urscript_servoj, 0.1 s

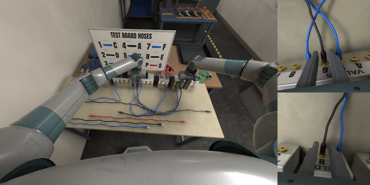R joints 72 53 -99 86 -100 66 -135, 609 -408 72, 0 0 -100, 16 99 0, 26. L joints 62 2 -77 62 59 -86 48, 665 -41 72, 0 0 -100, 15 99 0, 26. Torso joints 900. Base. Head -5 56. Camera 128 -9 763, 55 -5 -83, -9 -100 0
servoj([1.2605, 0.9252, -1.7281, 1.5088, -1.7500, 1.1540, -2.3482]) # right
rq_move(203) # right
servoj([1.0812, 0.0432, -1.3363, 1.0791, 1.0373, -1.5084, 0.8389]) # left
rq_move(203) # left
set_torso([0.900])
set_base([0.000, 0.000, 0.0000])
set_head([-0.0874, 0.9773])

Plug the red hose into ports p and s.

servoj([1.3030, 0.9864, -1.7415, 1.6444, -1.7629, 1.1880, -2.1969]) # right
servoj([1.0848, 0.1297, -1.3234, 1.2701, 1.0526, -1.5822, 1.0019]) # left
set_base([0.000, 0.000, 0.0001])
